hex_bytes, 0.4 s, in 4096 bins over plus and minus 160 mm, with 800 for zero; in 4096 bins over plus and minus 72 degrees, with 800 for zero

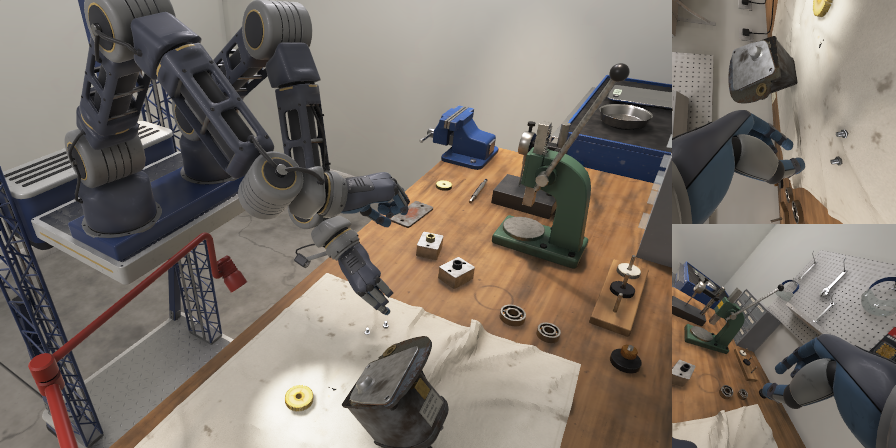R 86 431 705, 50 82 27, 82 -55 16, 8, tips 12 24 105, 13 54 105, 5 37 62, -8 34 55. L 77 635 726, 59 81 1, -21 14 97, 7, tips 13 -25 105, 13 -53 105, 5 -37 62, -8 -34 56. Camera 704, -1 54 84, 100 1 0

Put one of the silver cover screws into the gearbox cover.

8A98D880D7828EA947E4580080080080080080080080080080080080097384583F87674F987E88800800800800800800800800800800800800
